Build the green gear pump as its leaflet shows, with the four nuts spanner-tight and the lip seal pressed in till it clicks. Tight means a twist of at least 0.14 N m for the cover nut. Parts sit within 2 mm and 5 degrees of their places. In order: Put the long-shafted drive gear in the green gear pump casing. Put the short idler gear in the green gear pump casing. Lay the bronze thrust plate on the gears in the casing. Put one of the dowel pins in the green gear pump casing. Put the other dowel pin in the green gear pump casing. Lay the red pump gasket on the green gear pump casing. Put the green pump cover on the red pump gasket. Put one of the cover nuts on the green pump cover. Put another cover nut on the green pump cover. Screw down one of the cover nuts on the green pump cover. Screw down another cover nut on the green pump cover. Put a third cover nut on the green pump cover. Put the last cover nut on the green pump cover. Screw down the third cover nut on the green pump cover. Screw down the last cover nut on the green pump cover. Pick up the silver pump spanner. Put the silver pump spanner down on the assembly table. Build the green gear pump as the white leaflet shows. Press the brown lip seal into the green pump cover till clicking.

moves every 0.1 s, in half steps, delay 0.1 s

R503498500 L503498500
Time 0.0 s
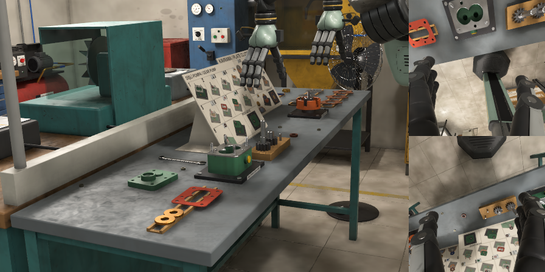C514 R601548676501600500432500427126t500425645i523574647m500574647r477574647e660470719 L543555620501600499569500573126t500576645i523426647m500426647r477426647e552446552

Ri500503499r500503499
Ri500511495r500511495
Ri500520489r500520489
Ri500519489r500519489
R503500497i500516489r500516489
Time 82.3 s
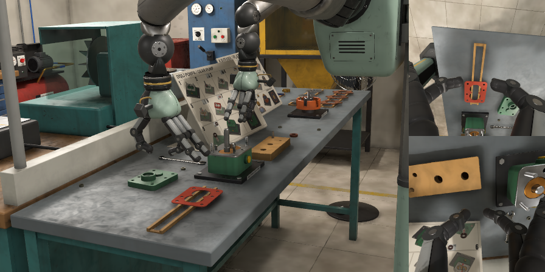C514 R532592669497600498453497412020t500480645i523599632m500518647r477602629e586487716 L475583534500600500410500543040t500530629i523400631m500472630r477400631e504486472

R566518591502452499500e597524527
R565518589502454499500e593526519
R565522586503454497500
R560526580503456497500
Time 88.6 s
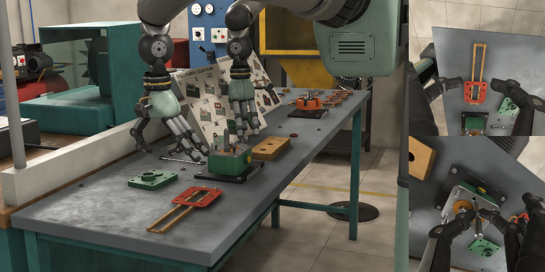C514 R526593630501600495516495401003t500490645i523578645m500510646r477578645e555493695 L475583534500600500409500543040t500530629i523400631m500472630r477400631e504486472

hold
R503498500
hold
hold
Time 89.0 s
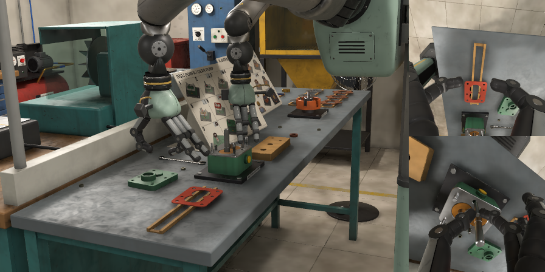C514 R526596630501600495516495401003t500490645i523578645m500510646r477578645e554495695 L475583534500600500410500543040t500530629i523400631m500472630r477400631e504486472

hold
R503500503
hold
R504498502
hold
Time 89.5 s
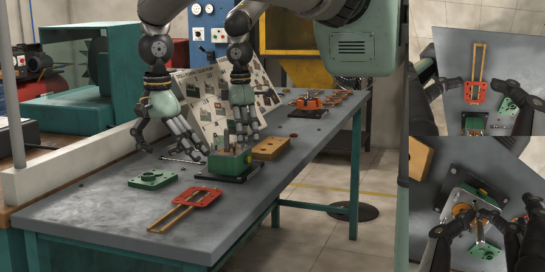C514 R526596630501600495516495401003t500490645i523578645m500510646r477578645e555495695 L475583534500600500410500543040t500530629i523400631m500472630r477400631e504486472

hold
R503500500
R504504502501500502500
R504508502504500505500
R504508502
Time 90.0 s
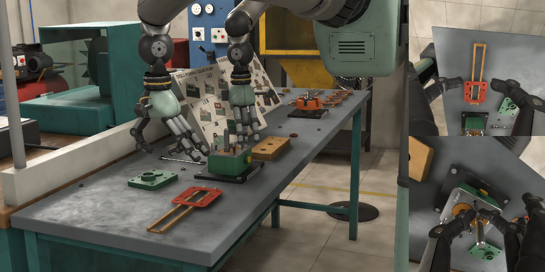C514 R526596630500600495516495401003t500490645i523578645m500510646r477578645e555495695 L475583534500600500410500543040t500530629i523400631m500472630r477400631e504486472

R503506500
hold
R503502500
R504506502
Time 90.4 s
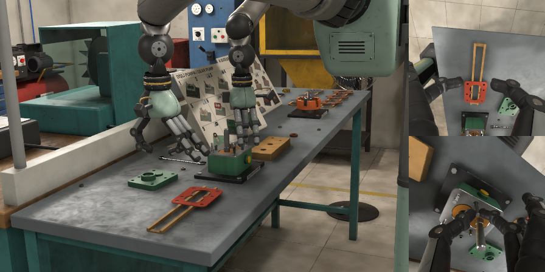C514 R526598630499600496516497401003t500490645i523578645m500510646r477578645e554496695 L475583534500600500409500543040t500530629i523400631m500472630r477400631e504486472

R504508502
R501510502
R501510502
R504510502
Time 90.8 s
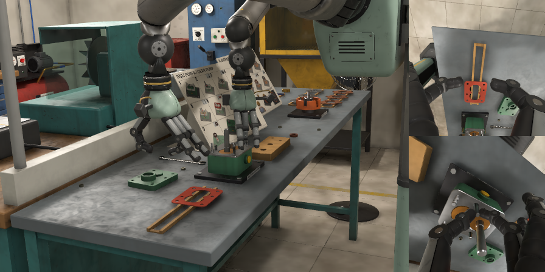C514 R526600630499600496516496401003t500490645i523578645m500510646r477578645e554497695 L475583534500600500410500543040t500530629i523400631m500472630r477400631e504486472

R504510502
R503510500
R503510500
R503510500
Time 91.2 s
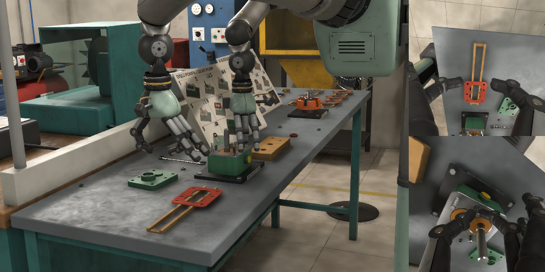C514 R526602631499600496516496401002t500490645i523578645m500510646r477578645e554499695 L475583534500600500410500543040t500530629i523400631m500472630r477400631e504486472

R503512500
R503512500
R503510500
R503498500
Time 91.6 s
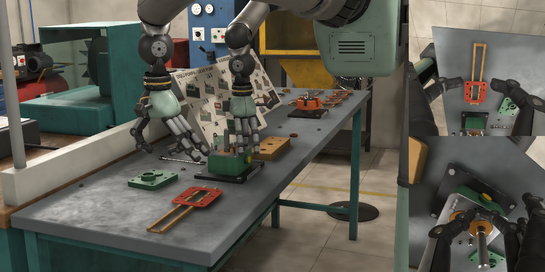C514 R526604631499600496516497401002t500490644i523578645m500510646r477578645e554500694 L475583534500600500410500543040t500530629i523400631m500472630r477400631e504486472

hold
hold
hold
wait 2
Lm500499501
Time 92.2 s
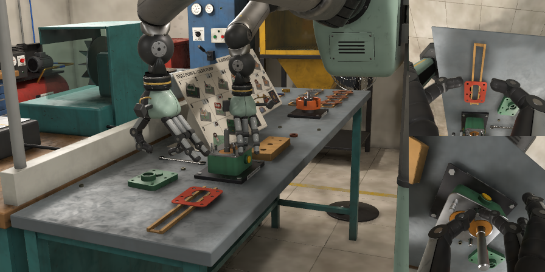C514 R526604631499600496516496401003t500490645i523578645m500510646r477578645e554500694 L475583534500600500410500543040t500530629i523400631m500472630r477400631e504486472

Lt500506507i500501501m500494506r500501501
Lt500519515i500511508m500479515r500511508
Lt500533516i500520512m500469515r500520512
Lt500538509i500519511m500467509r500519511
Li500516507r500516507
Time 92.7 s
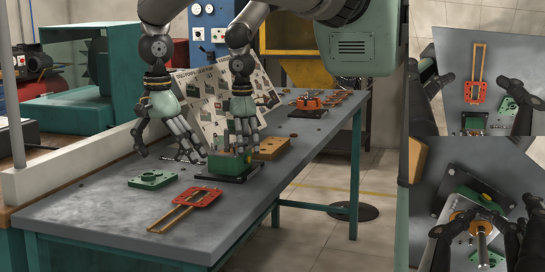C514 R526604631499600496516496401003t500490645i523578645m500510646r477578645e554500694 L475583534500600500410500543077t500547643i523410639m500451645r477410639e504486472

Lt500516498i500509504r500509504
Lm500493499
hold
Rt500506498m500489496 L506502508t500498500i500503501m500502500r500503501
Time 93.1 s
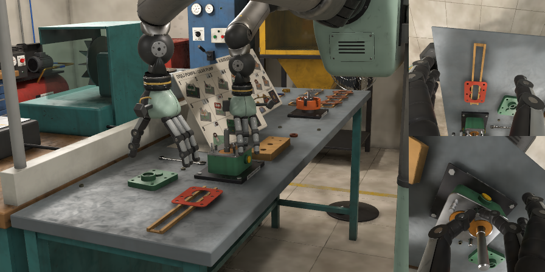C514 R526604631499600496516496401003t500490645i523578645m500510646r477578645e554500694 L475583534500600500410500543126t500574645i523425646m500430647r477425646e504486472

Rt500502499m500497499 L519520536t500494500i500506500m500507500r500506500
Rt500499500m500501500 L532538567t500493500i500509500r500509500
R503500500 L536546582t500496500i500504500m500504500r500504500e444510571
R503492500m500501500 L539546582t500497500i500504500m500504500r500504500
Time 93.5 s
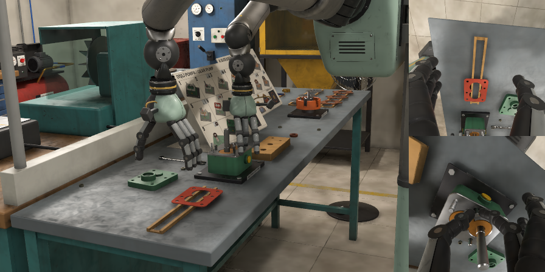C514 R526604630499600496516497401005t500488645i523578645m500511647r477578645e554500695 L478588541500600500409500542119t500570645i523432647m500433647r477432647e498485478

R503464500t500499500m500501500 L538544578i500503500r500503500
R506440508t500497500m500503500 L536542576t500497500e456528579
R521448542500498500500t500493500i500509495m500506500r500509495 L538544578t500499500i500499500m500500499r500499500e460538584
R538468578502498499500t500494500i500516491m500504500r500514492 L539544579t500495501i500502500m500502500r500502500
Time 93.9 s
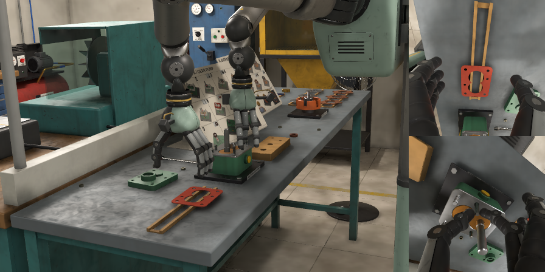C514 R526597631499600496516497401008t500487645i523578645m500513647r477578645e555496696 L486598558500600499409500542112t500567645i523437647m500437647r477437647e488490495

R544480595502498499500t500496500i500517490r500514492 L537542581t500499500i500500499m500499500r500501500
R544484598500496500500i500512492r500513491e586480559 L535538572t500497500i500502500m500502500
R544486595502496499500i500509493r500511491 L521522542t500493501i500504501m500504501r500504501
R545482593502496499500i500507495r500509493 Lt500501499i500499500m500499500r500499500
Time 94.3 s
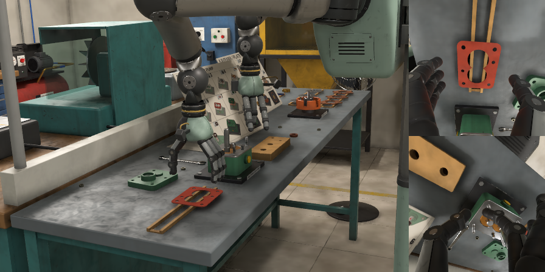C514 R533592648499600497518497402017t500482645i523594636m500516647r477592638e572491709 L493607573500600499409500542109t500564646i523438647m500437647r477438647e481497515

R545482593i500505496 Lm500498500
R546482594503498500500 Lr500498499
R544484595504496499500e594494527
R541486595e590496519
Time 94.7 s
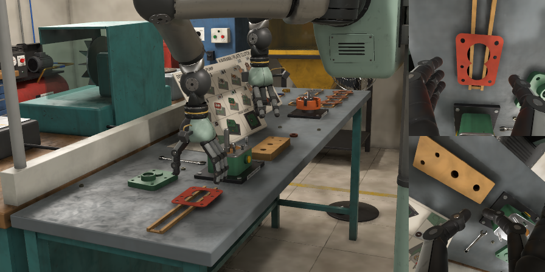C514 R543589669499600497520498402017t500481645i523602630m500516647r477602629e596490719 L494609577500600500409500542108t500564645i523438647m500438647r477438647e481498516

R543484597502498499500e590502512
R544484595502496499500 L502500499
R543484594
R541486585502498499500
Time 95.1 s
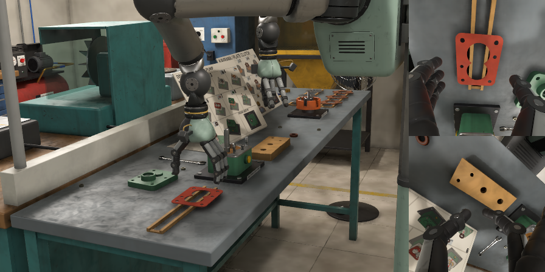C514 R552586690499600498523499403017t500481645i523602629m500516647r477602629e617490723 L494609577500600500409500542109t500565645i523437647m500437647r477437647e481497516

R524490548
R507496515
hold
hold
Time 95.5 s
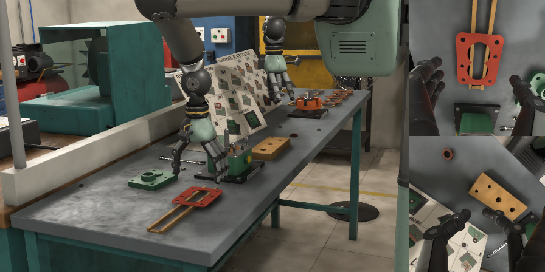C514 R558584705500600498525499403017t500481645i523602629m500516647r477602630e627493722 L494609577499600500409500542109t500565645i523437647m500437647r477437647e481497516

hold
hold
R503496495
R501496494
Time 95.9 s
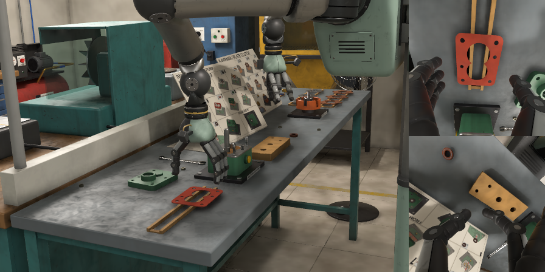C514 R558584705500600499524499403017t500481645i523602629m500516647r477602630e627493722 L494609577500600500409500542109t500565645i523437647m500437647r477437647e481497516

hold
hold
hold
hold
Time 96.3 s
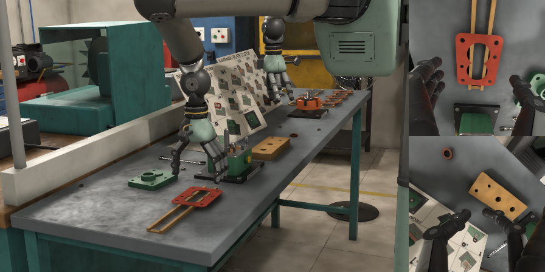C514 R558583705500600499524499403017t500481645i523602629m500516647r477602630e626492722 L494609577500600500409500542109t500565645i523437647m500437647r477437647e481497517

L502522499
L500548497
L499558498502498499500
L499554498
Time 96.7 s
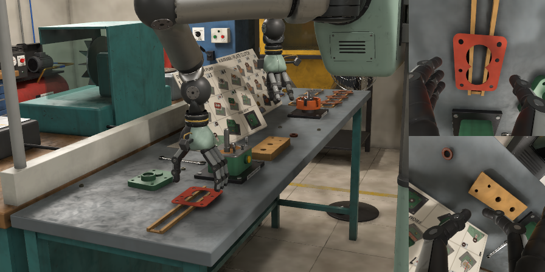C514 R558583705500600499524499403017t500481645i523602629m500516647r477602630e626492722 L494616577500600499409500542109t500565645i523437647m500437647r477437647e481501518

L502540499
L502526499
R503498497 L502510499
hold
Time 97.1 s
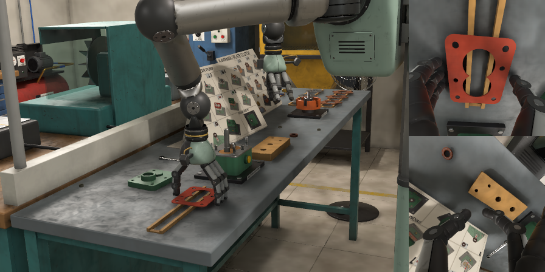C514 R558583705500600499524499403017t500481645i523602629m500516647r477602630e626492722 L494624577500600500409500542110t500565645i523437647m500437647r477437647e481507519

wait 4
L500500497
hold
Lm500500499
hold
hold
Lt500495500i500503500m500503500r500504500
L500500497i500505500m500507501r500505500
Li500505500r500505500
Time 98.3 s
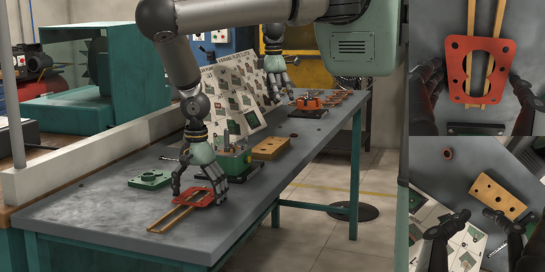C514 R558583705500600499524499403017t500481645i523602629m500516647r477602630e626492722 L494624577500600500409500542108t500564645i523437647m500438646r477438646e481507519

Lt500497500i500505500m500506500r500506500
Li500505500m500505500r500506500
L500500497t500498500i500506500m500506500r500506500
Lt500497500i500506500m500506500r500506500
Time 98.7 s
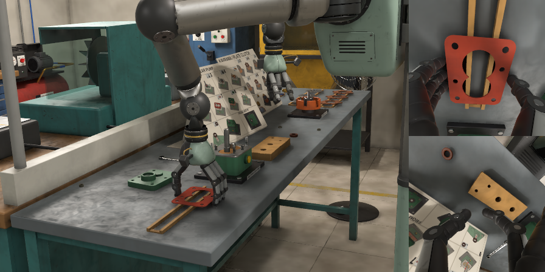C514 R558583705500600499524499403017t500481645i523602629m500516647r477602630e626492722 L494624577500600500409500542098t500559645i523443646m500444646r477444646e481507519

Lt500501500i500506500m500506500r500501500
Li500506500m500501500
Lt500498501i500501501m500502501r500502501
Lt500493501i500501501m500503501r500504501
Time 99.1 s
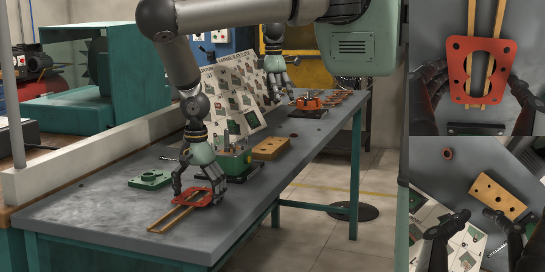C514 R558583705500600499524499403017t500481645i523602629m500516647r477602630e626492722 L494624577500600500409500542096t500561645i523447646m500447646r477446646e481507519

Lt500490501i500502501m500504501r500505501
Li500503500
Lt500491501i500504500m500505500r500505500
Li500505500m500506500
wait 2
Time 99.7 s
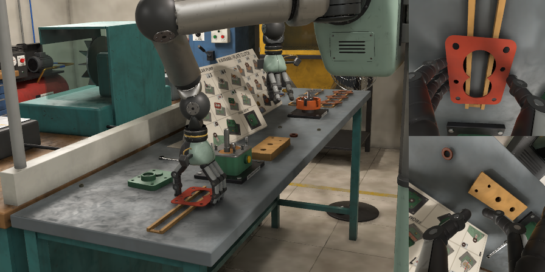C514 R558583705500600499524499403017t500481645i523602629m500516647r477602630e626492722 L494623577500600500409500542094t500559645i523447646m500447646r477447646e481507519

L500492497
L500484497
L502478499
L502470499
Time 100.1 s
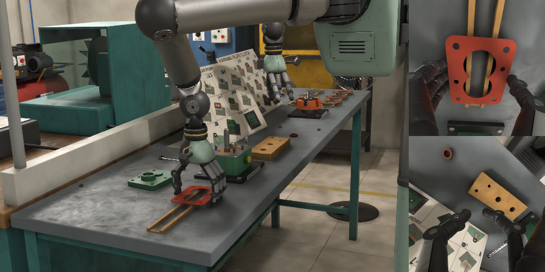C514 R558583705500600499524499403017t500481645i523602629m500516647r477602630e626492722 L494622577500600500409500542093t500559645i523448646m500448646r477448646e481506518

L503450497
L502430496
L503422500
L506420508
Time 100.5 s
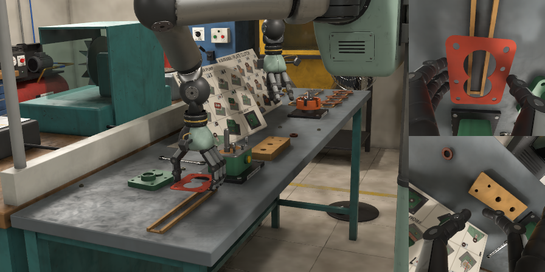C514 R558583705500600499524499403017t500481645i523602629m500516647r477602630e627492722 L494612577500600500409500542093t500559645i523448646m500448646r477448646e481500515

L514424527e499452524
L524432548
L533450572498500501500
L540466586
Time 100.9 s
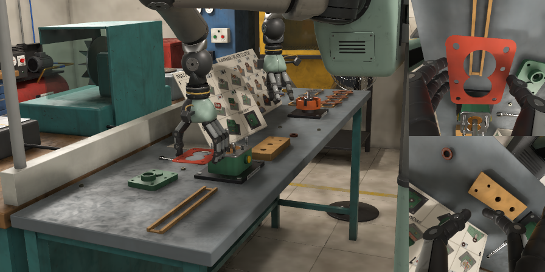C514 R558583705500600499524499403017t500481645i523602629m500516647r477602630e626492722 L496597581500600501409500542093t500559645i523448646m500448646r477448646e481490519

L542474592
L543476594e513472611
L546476594500502500500e521460612
L543474594e527468602
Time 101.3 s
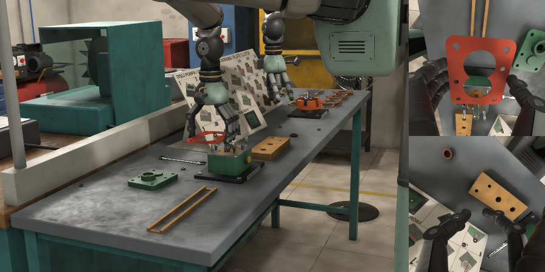C514 R558583705500600499524499403017t500481645i523602629m500516647r477602630e626492722 L504590600500600500409500541093t500559645i523448646m500448646r477448646e481486541

L543476594
L542480592
L536500576
L529524561503502500500
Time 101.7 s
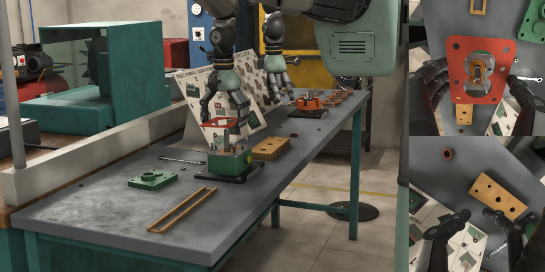C514 R558583705500600499524499403017t500481645i523602629m500516647r477602630e626492722 L514584624499600499409500542093t500559645i523448646m500448646r477448646e488482563

L515542531
L505550509
L500554497502500499500
L499550496
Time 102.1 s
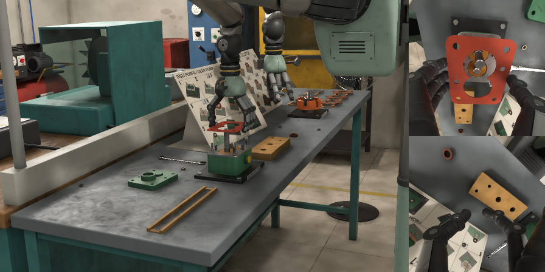C514 R558583705500600499524499403017t500481645i523602629m500516647r477602630e626492722 L518591633499600500410499543093t500559645i523448646m500448646r477448646e492488573

L500530497
hold
hold
hold
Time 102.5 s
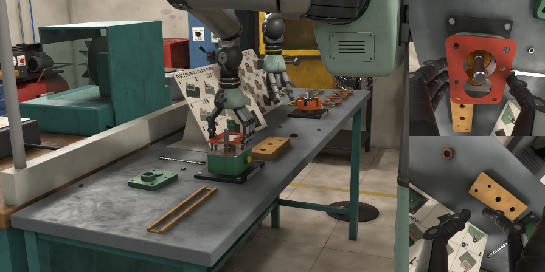C514 R558583705500600499524499403017t500481645i523602629m500516647r477602630e626492722 L517600633500600500410500543093t500559645i523448646m500448646r477448646e491493573

hold
hold
L502500496501500502500
L502504496501500504500
L505506496
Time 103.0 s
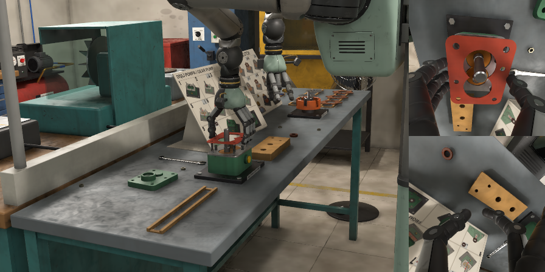C514 R558583705500600499524499403017t500481645i523602629m500516647r477602630e626492722 L517600633499600501410499543093t500559645i523448646m500448646r477448646e491493573

L503504497
L500504497
L500504497e504498505
L502504496
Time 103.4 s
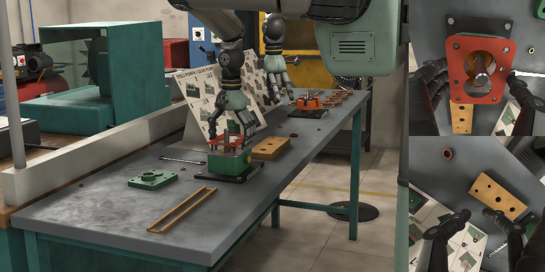C514 R558583705500600499524499403017t500481645i523602629m500516647r477602630e626492722 L518601633498600501410498543093t500559645i523448646m500448646r477448646e492494574

L502506496
L500508497
L500510497
L502508499
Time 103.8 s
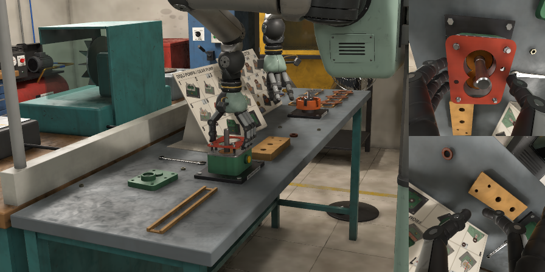C514 R558583705500600499524499403017t500481645i523602629m500516647r477602630e627493722 L518603633498600501410498543093t500559645i523448646m500448646r477448646e492494574

L502510499
L500510497
L502510496
L500510497
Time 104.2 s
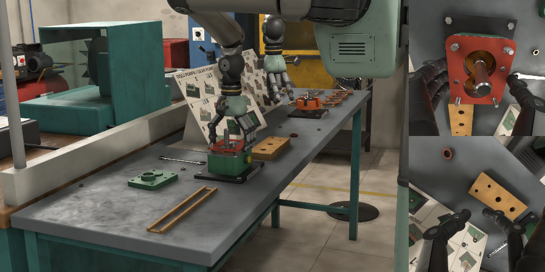C514 R558583705500600499524499403017t500481645i523602629m500516647r477602630e627493722 L518605633498600501410498543093t500559645i523448646m500448646r477448646e492496575

L500510497
L500508497
L502508499
hold
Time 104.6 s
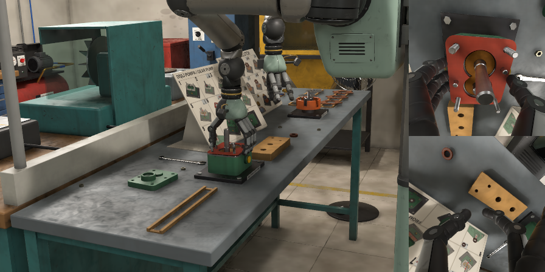C514 R558583705500600499524499403017t500481645i523602629m500516647r477602630e627493722 L518608633498600501410498543093t500559645i523448646m500448646r477448646e492497575

L500500497
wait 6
Lt500494500i500503500m500503500r500503500
Lt500498500i500501500m500501500r500501500
Lt500501500i500499500m500499500r500499500
hold
Lt500501500i500499500m500499500r500499500
Lt500501500i500499500m500499500r500499500
